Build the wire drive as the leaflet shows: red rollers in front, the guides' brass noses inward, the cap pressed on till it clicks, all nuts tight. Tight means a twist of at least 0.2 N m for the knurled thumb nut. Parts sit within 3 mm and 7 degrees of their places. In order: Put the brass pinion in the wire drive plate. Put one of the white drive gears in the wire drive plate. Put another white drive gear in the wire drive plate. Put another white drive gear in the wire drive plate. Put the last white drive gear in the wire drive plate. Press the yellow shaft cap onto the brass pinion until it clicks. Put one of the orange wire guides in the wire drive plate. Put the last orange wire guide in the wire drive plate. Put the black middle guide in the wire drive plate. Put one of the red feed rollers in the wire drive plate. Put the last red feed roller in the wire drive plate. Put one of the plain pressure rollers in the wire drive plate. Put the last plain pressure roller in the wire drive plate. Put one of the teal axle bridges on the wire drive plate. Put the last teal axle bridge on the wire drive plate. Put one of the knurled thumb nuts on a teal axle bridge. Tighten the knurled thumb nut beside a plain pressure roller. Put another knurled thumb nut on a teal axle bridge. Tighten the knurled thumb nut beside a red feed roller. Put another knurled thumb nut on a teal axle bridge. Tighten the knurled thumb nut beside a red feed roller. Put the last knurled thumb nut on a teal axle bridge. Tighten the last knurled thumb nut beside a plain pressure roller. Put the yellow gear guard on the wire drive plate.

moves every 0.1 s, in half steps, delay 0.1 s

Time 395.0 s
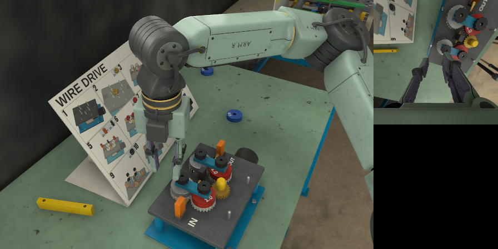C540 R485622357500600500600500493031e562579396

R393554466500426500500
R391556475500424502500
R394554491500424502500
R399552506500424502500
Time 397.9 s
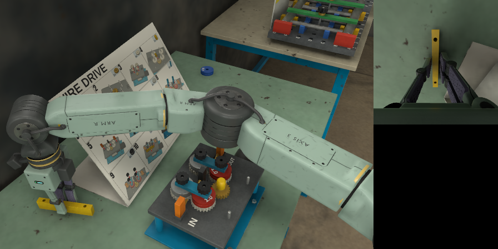C540 R430659366500600500516500599013e520604376

hold
hold
hold
hold
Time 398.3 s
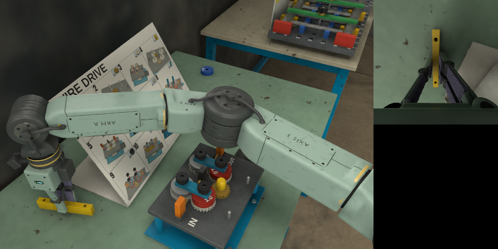C540 R430659366500600500516500599012e520604376

hold
R502474500
R505444493
R522424469
R542420443
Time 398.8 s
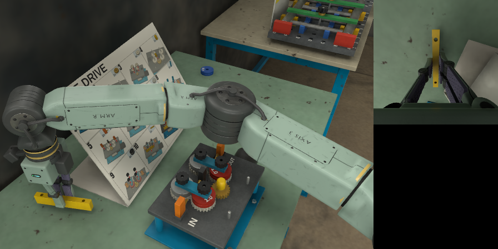C540 R432649364499600500517500599012e521599376

R553418426
R558422423
R568422423
R579428435497498496500
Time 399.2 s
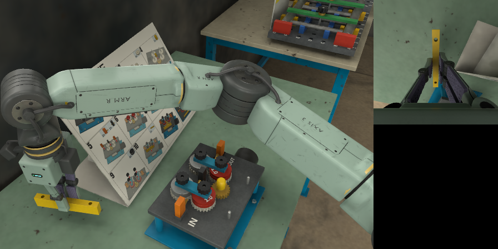C540 R444632348499600501517499599012e527589380

R597438452497484496500e545476530
R611452472500468498500e560486543
R619466495500456498500e581474549
R622478510499450496500e594476551
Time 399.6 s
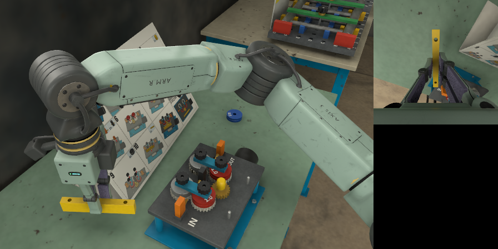C540 R466621341498600501496499600012e541584388

R627490522497446496500e598498554
R627496532497448496500e608502550
R624500537499450496500e614498540
R624500537499448496500e623494533
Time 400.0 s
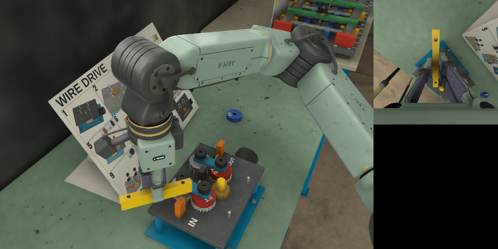C540 R490620346499600500464499593012e557583397

R621500535499448496500e623502524
R621502535500448498500e633500514
R613516533500446498500e631506504
R600532529500446498500e616518499
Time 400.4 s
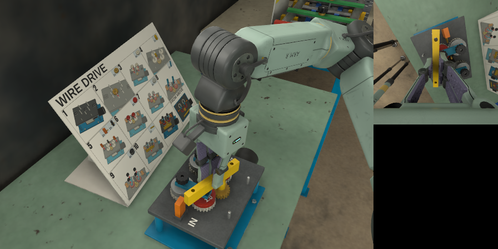C540 R518621354499600500428499570012e592583402

R565546518499456496500e581518498
R526546507500470498500e540506496
R507532503500484498500e516500497
R500510502500494500500
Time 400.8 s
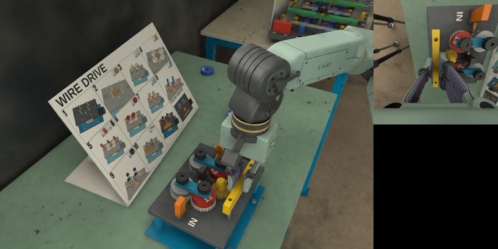C540 R527630356500600500414500550012e603586402

hold
hold
R500506500
R502512502
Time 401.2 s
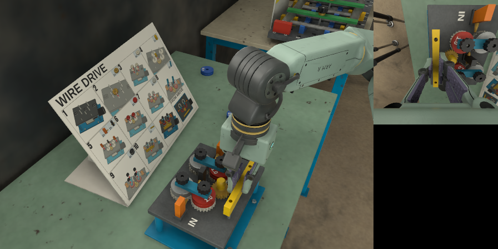C540 R527630357500600500413500550012e604586402

R502514502
R500514502
R498518500
R500522500
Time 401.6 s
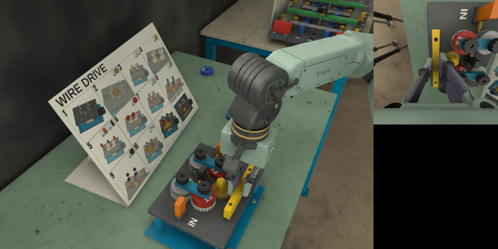C540 R527634357500600500413500550012e604588402

R500520500
R500516500
R500510500
R500504500
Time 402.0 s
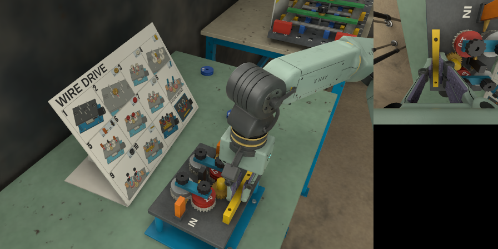C540 R527637357500600500413500550012e604589402

hold
hold
R500502500500500500510
R500502500500500500509
hold
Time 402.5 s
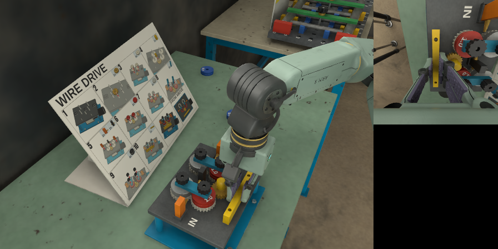C540 R527638357500600500413500550016e604590403

hold
hold
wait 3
R500480500
R500462500500500500540
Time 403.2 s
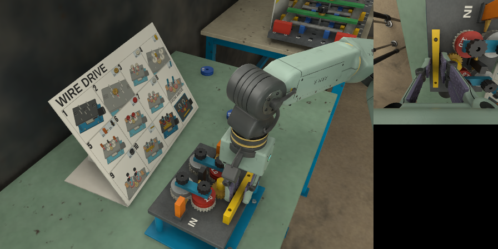C540 R527638357500600500413500550021e604590403

R500450500500500500540
R500444500500500498540
R500436500500500498540
R500434500500500500540
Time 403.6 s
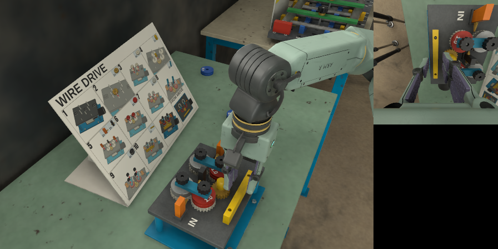C540 R527626357500600500413500550038e604584401

R500444500500500500538
R500460500
R500478500
hold
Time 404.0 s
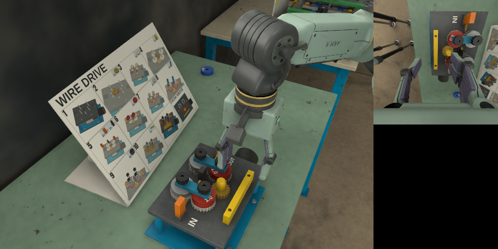C540 R527615357500600500413500550074e603580399

hold
hold
hold
hold
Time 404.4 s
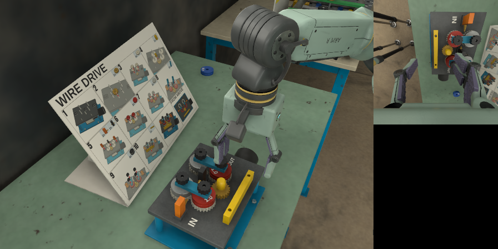C540 R527615357500600500413500550080e603580399

hold
hold
hold
hold
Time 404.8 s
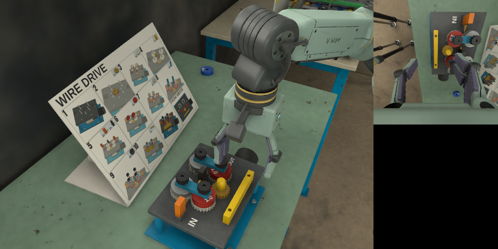C540 R527615357500600500413500550080e603580399

hold
hold
hold
hold
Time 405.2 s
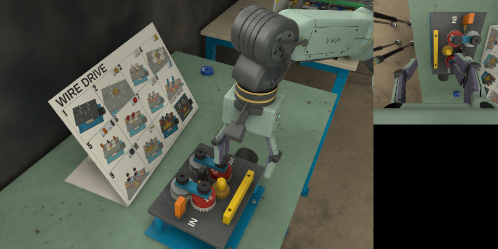C540 R527615357500600500413500550080e603580399

done
